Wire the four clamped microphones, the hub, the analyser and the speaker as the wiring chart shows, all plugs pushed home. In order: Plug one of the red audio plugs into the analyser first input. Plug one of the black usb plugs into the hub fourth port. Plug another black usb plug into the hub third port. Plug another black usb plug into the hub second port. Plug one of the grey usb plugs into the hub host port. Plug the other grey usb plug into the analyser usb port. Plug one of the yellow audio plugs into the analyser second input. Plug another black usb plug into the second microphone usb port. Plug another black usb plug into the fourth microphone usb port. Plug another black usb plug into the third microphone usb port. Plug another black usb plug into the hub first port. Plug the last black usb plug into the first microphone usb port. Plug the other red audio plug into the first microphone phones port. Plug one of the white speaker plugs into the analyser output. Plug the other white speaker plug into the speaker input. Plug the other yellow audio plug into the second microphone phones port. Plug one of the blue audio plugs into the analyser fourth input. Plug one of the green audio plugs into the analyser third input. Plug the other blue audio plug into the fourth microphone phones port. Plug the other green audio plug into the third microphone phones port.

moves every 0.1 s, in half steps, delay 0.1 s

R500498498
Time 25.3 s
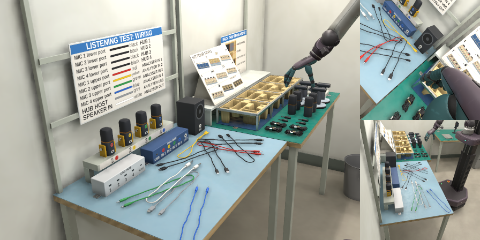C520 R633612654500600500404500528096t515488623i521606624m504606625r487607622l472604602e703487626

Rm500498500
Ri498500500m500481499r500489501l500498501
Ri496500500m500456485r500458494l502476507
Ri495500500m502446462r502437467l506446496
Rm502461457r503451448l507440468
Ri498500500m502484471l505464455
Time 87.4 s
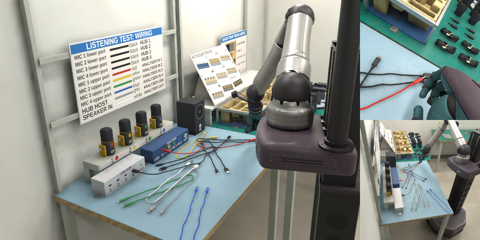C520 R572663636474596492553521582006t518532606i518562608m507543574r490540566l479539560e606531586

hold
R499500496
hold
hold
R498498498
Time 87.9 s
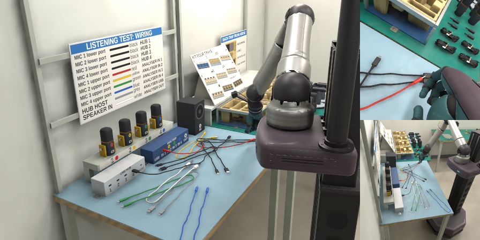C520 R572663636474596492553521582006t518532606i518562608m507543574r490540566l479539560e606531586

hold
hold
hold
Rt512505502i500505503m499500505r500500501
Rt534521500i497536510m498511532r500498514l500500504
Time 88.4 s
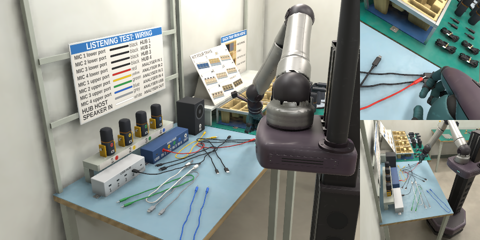C520 R572663636474596492553521582006t518532606i518562608m507543574r490540566l479539560e606531586

Rt544538489i504565500m496554551r497523546l496507529
Rt533550475i506566485m498597527r492575547l488541544
Rt507551468i508542480m500594491r493603510l478574523
Rt492536475i507517488l485572495
Rt495515486i504503497m501512491r500524487l495531490
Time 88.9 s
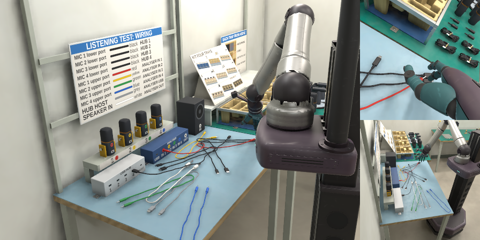C520 R572663636474596492553521582034t567594580i523641600m504644611r483628611l461597603e606531586

Rt496502500i503497503m500491507r501501499l499509494
Rt496492511i502488511m500446522r501478514l501493505
Rt487485518i502480516m501404496r504426510l508457511
Rt479481516i502478515m501410454r507404472l517425488
Rt478485509i501485509m500451443r506432440l516437458
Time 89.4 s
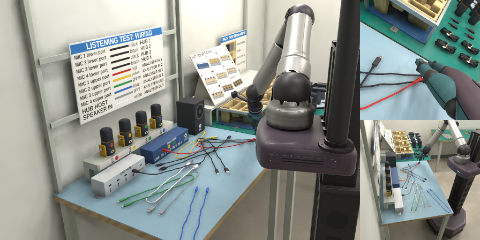C520 R572663636474596492553521582000t555594585i528630610m505588625r484606619l462599602e606531586

Rt486492503i500491505r503477449l514472455
Rt493496501i500493503
Rt499498502m500501494r500501495
R498502500t500498501l500500497
R487514501t500499500r500500499
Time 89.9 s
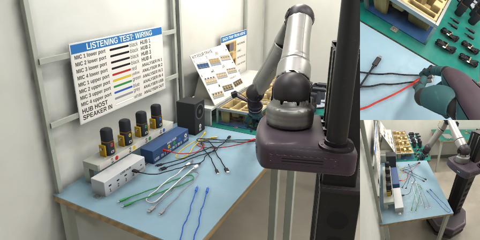C520 R572663636474596492553521582000t533579594i529611621m505539567r490538560l478536558e606531586

R476530505t500499499m500500499l500500498
R472546506t499500500l500501499
R474556507l500501499
R483552505e498554528
R490544500e504546521
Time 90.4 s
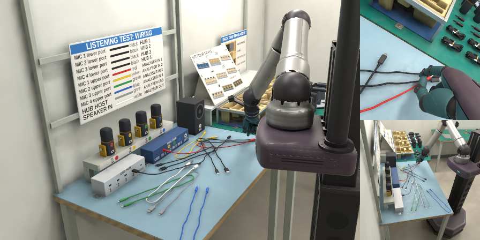C520 R568669637474596492553521582000t533578595i529610621m505540564r490538559l478537555e604537590

R497528485e510528510
R502514470e514512501
R507504457e517502495
R507500446i499499501e522498492
R508500442e524498491
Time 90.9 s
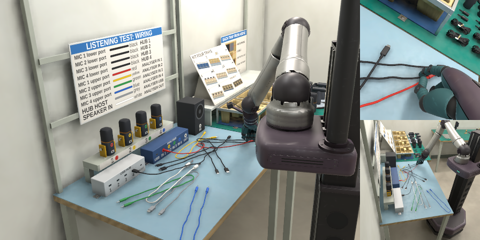C520 R568675633474596493553521582000t532578595i530611620m505540564r490538559l478537555e606543592

R506500440e524500491
R505500444i498497501e522500492
R506498452i498496502e518498493
R504488470i498496502e508488491
R500476488e499476487
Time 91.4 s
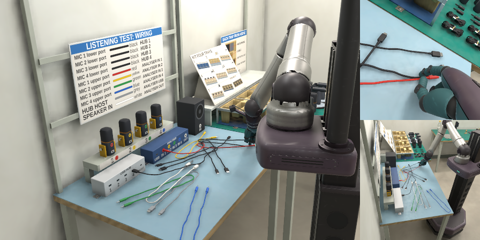C520 R569675623474596493553520582000t532578595i529611621m505540564r490538559l478537555e610543591

R499458496i498497501e492458480
R498446498i500501499e489444473
R499442494i501502499e488440469
R501446494e490446471
R501462494e492462478
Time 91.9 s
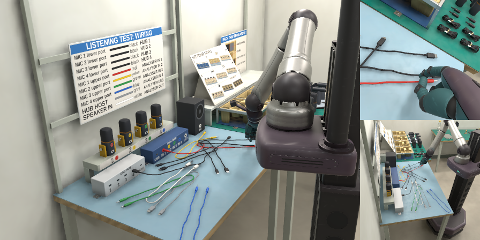C520 R569667622474596493553521582000t532578595i528609622m505540564r490538559l478537555e609535587

Re496480489
hold
hold
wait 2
Rt500493508i498500501
Rt497473523i493498502m500501503r500500501
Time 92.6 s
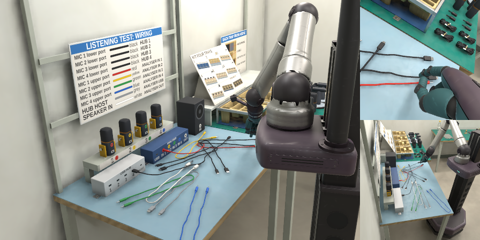C520 R569662621474596492553521582000t532578595i529610622m505540564r490538559l478537555e608530584

Rt490439531i491496502m501502507r500500502l501500501
Rt488430521i490496501m501501507r500501505l501501503
Rt487444506m501501505
Rt491465496i496499500m500502504
Rr500501501l500500501
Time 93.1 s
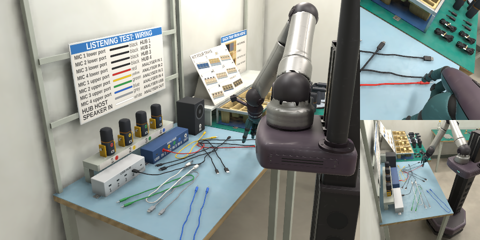C520 R569663621474596492553521582054t520505627i517606624m506542572r490538563l479538557e608530584

Rr500501501l500500501
Rr500501501
Rr500501501l500501501
Rr500501501
Rr500501501
hold
B499498500
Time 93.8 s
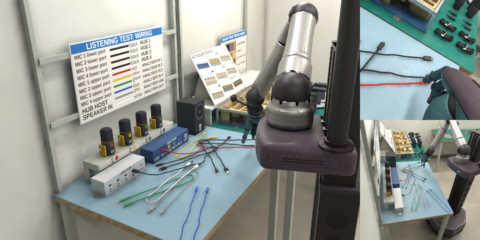C520 R569663621474596492553521582072t515488623i515606624m506544574r490540566l478539559e608530584

B496488500
B491474500
B487461500
B486456500
B488461500
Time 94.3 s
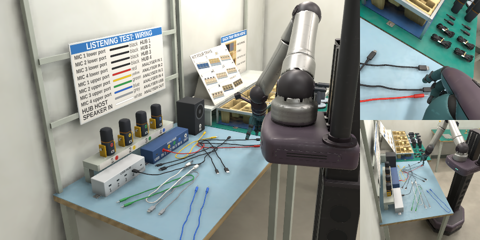C520 R578663634474596492553521582072t515488623i515606624m506544574r490540566l478539559e617530597

B492474500
B496490501
hold
hold
hold
